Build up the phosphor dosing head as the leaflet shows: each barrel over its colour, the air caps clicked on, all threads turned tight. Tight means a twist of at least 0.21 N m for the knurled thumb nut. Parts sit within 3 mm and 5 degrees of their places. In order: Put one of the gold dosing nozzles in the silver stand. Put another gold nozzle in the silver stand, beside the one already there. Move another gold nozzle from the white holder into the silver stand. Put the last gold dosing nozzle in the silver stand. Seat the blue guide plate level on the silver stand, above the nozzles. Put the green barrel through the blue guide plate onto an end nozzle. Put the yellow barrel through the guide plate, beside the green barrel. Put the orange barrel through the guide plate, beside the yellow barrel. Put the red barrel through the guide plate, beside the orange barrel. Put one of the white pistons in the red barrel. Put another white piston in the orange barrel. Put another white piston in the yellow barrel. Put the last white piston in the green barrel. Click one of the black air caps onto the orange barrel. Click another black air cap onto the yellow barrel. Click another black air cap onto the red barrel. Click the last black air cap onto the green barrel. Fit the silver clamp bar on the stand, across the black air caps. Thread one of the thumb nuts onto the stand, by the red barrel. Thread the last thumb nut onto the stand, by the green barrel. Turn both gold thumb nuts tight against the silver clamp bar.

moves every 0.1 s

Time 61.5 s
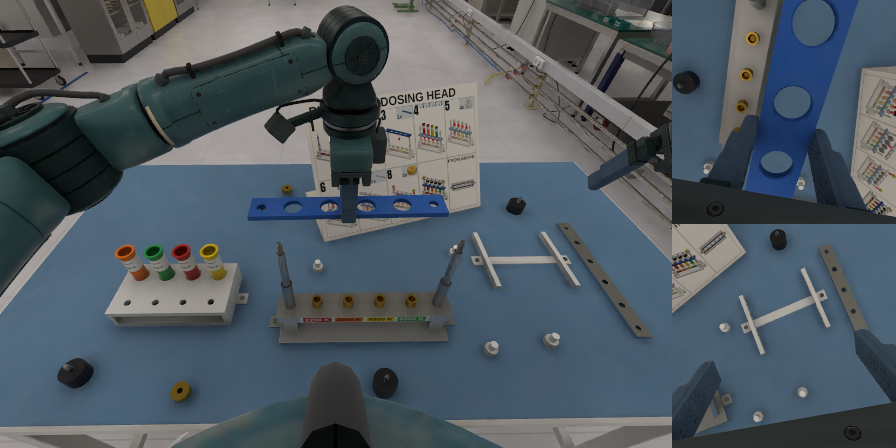C545 R600567336509587549598500482110e633549251 L504582342500600500499500600042e435543317 E500545

L503499492e499496500
L508500484e500491501
L514500474e504491500
L517501469
L514503472
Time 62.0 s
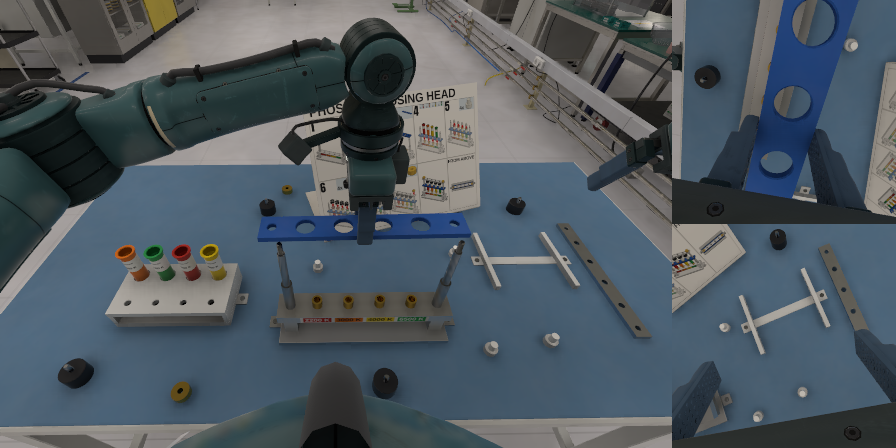C545 R600567336509587549598500482110e633549251 L510583331500600500499500600042e437540317 E500545

L510505480
L505509489
L502512497
L500514500
L500514500
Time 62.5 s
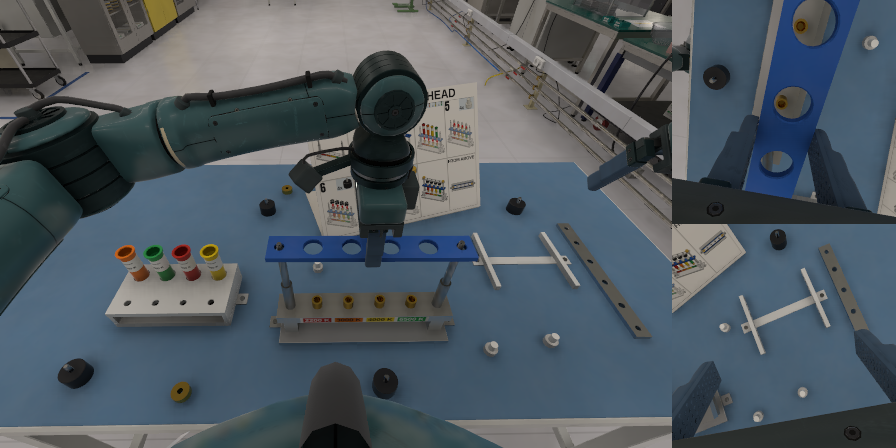C545 R600567336509587549598500482110e633549251 L512589327500600500499500600042e438544317 E500545

L500512500
L500509500
L500506499
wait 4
L500500500
hold
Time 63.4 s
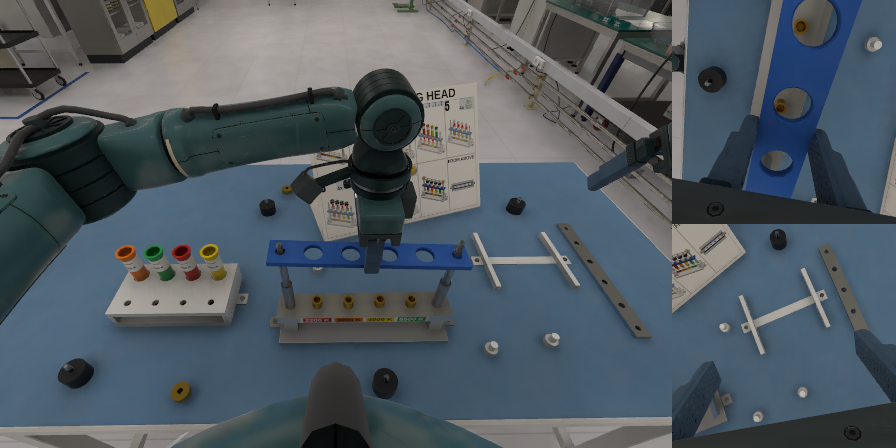C545 R600567336509587549598500482110e633549251 L512592328500600500498500600042e438546317 E500545

L499500500
hold
L499500498
hold
L500500497
L501500497
L502500498
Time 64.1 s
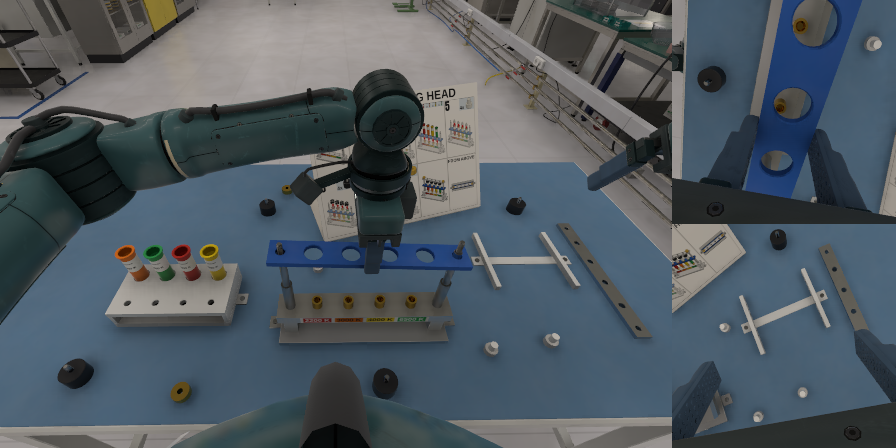C545 R600567336509587549598500482110e633549250 L512592327500600501499499600042e438546317 E500545

L503500499
L502500500
L501499501
L500499502
L498499501
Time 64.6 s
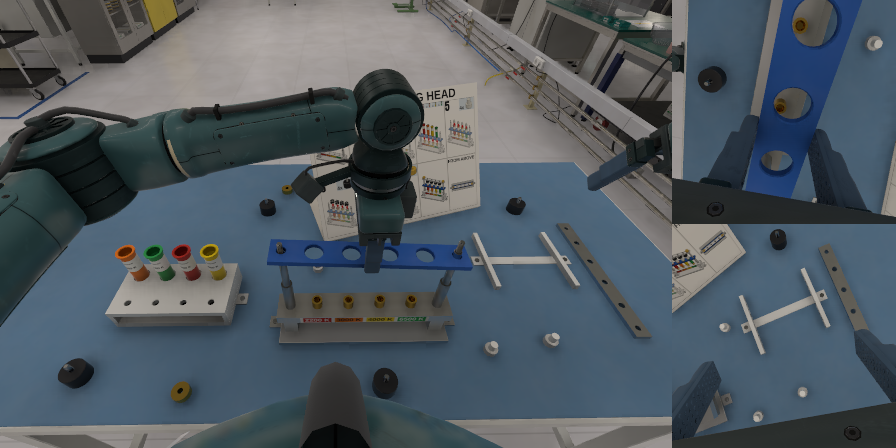C545 R600567336509587549598500482110e633549251 L512592328500600500499500600042e438546317 E500545

L497499499
L497499498
L498499497
L499499495
L501500496
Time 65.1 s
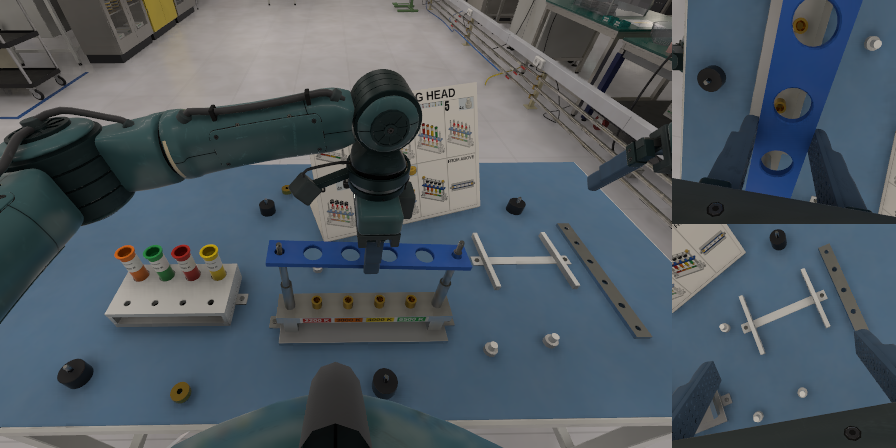C545 R600567336509587549598500482110e633549250 L512592327500600501498499600042e437546317 E500545

L503500496
L504500498
L504500500
L502499502
L501499502
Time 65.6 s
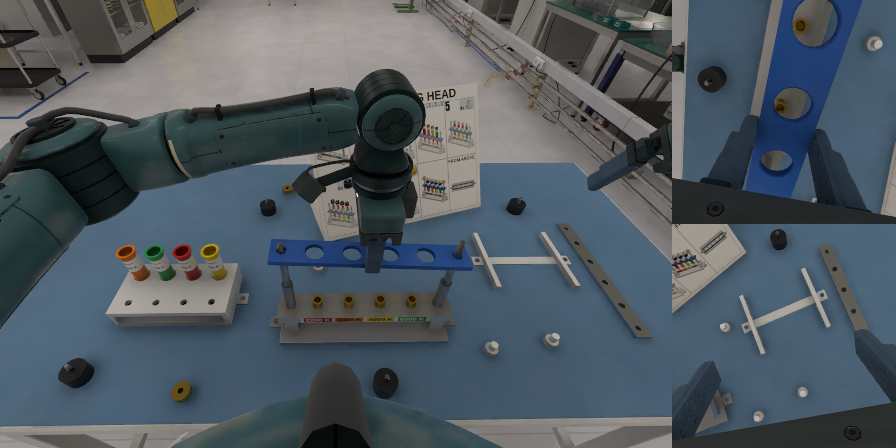C545 R600567336509587549598500482110e633549251 L512592328500600500499500600042e439546317 E500545

L500499500
L500499498
L500499498
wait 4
L500500500
L499500501
L499500500
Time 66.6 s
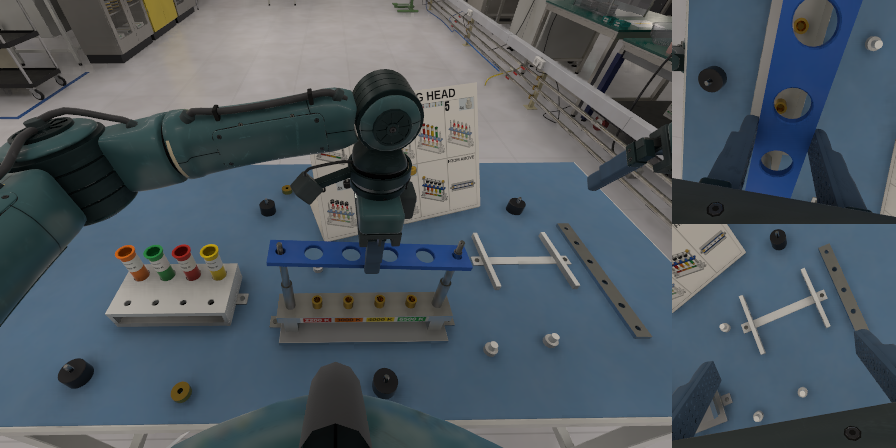C545 R600567336509587549598500482110e633549251 L512592328500600500499500600042e438546317 E500545

L499499499
L499499498
L499499497
L500499497
L501500497
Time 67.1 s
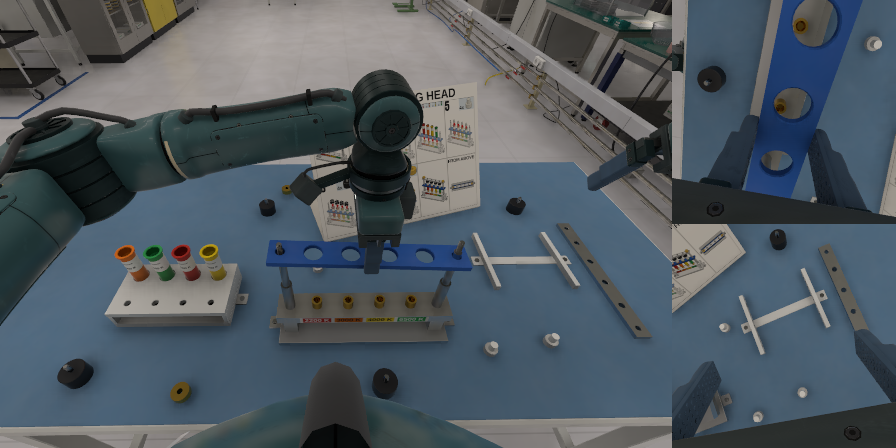C545 R600567336509587549598500482110e633549250 L512592327500600501498499600042e438546317 E500545

L502500498
L503500499
L502499500
L501499501
L500499502
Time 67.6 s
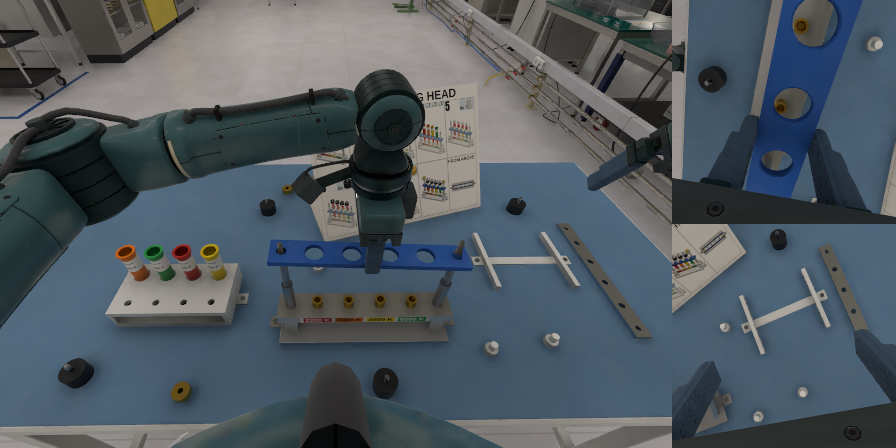C545 R600567336509587549598500482110e633549251 L512592328500600500499500600042e438546317 E500545

L498499501
L497499499
L497500498
L498499497
L499499496
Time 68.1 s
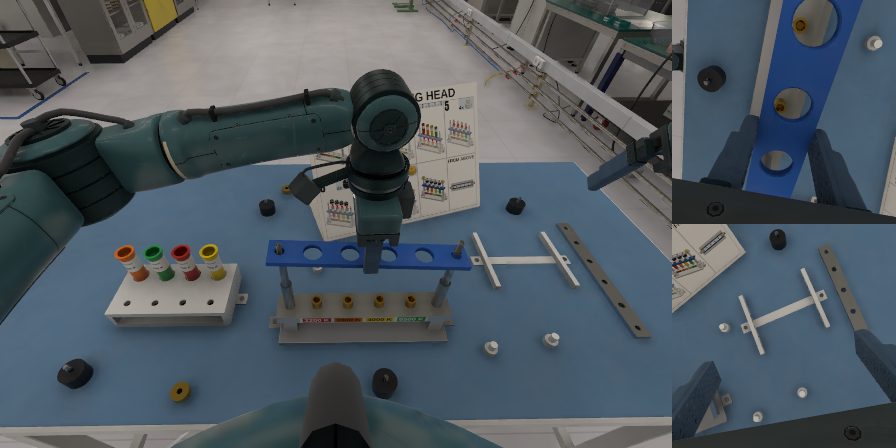C545 R600567336509587549598500482110e632549250 L512592328500600500498500600042e437546317 E500545

L501500496
L503500496
L504500498
L504500500
L502499502
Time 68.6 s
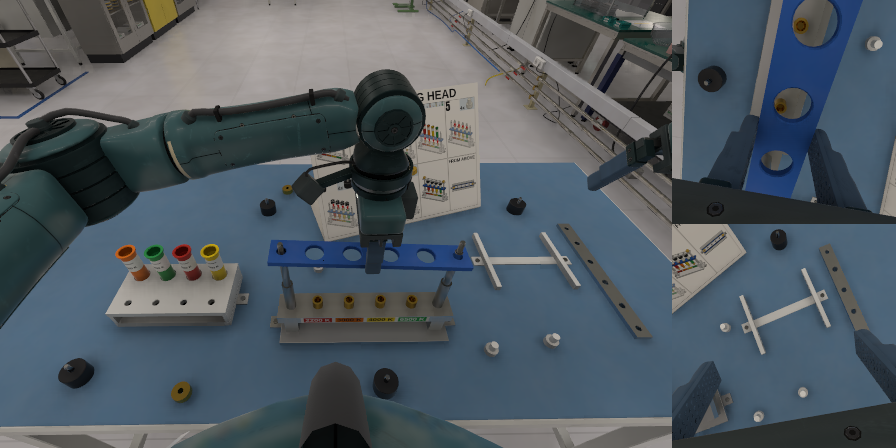C545 R600567336509587549598500482110e633549251 L512592328500600500498500600042e439546317 E500545

L501499502
L500499500
L500500498
hold
hold
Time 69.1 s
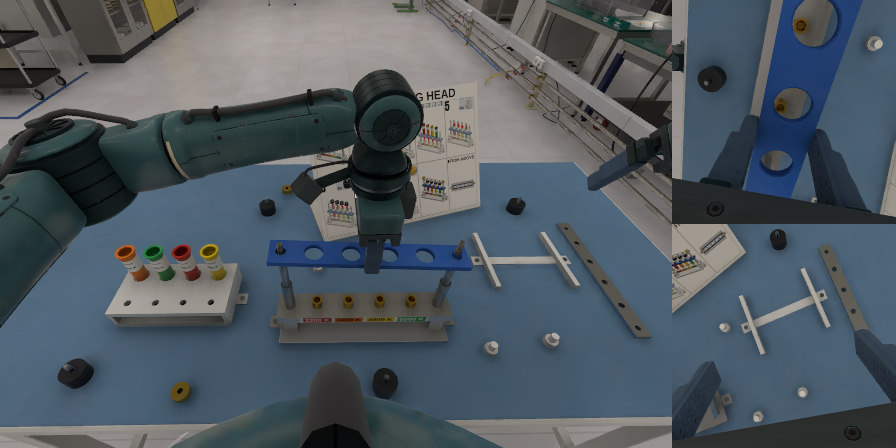C545 R600567336509587549598500482110e633549251 L512592327500600500498500600042e438546317 E500545

L500499499
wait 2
L500497499
L500495499
L500490499
L500487499
L500485499
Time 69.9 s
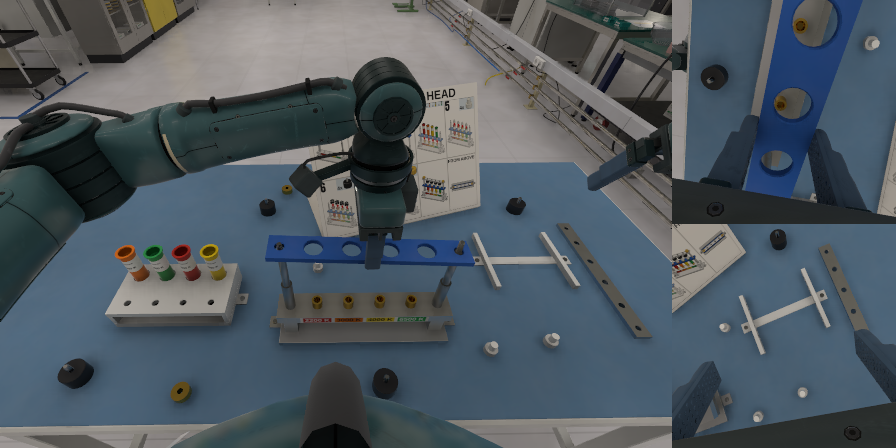C545 R600567336509587549598500482110e633549251 L512588327500600500498500600042e438545317 E500545

L500484500e501488501
L498485503
L496488508
L492492515
L487495522
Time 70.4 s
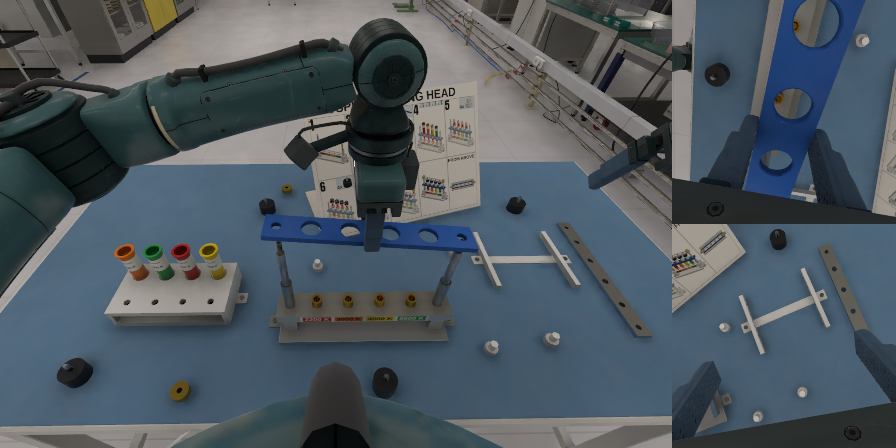C545 R600567336509587549598500482110e632549251 L511582330501600499501501600042e438540317 E500545

L482497528
L476498532
L479499526502495502490
L483499520502495502490
L489500513502495502490
